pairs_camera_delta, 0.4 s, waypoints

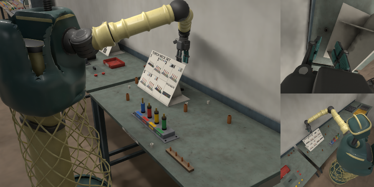R 300 -234 2161, -1 92 40, -87 19 -46, 45. Base. Camera 957, -5 -90 -43

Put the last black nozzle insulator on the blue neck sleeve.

position x=+8 y=+144 z=+67 rotation rx=+0.1 ry=+0.0 rz=-0.1
